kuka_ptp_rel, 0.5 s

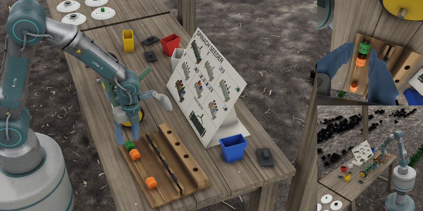R joints 33 15 125 0 39 73, 379 -227 67, 0 0 -100, 96 -29 0, 42. Torso joints 115. Base. Camera -283 -1196 1196, 48 59 -64, 75 -66 -5

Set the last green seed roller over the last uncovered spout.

PTP_REL {A1 0.10, A2 3.45, A3 1.68, A4 0.06, A5 -5.15, A6 -0.17}
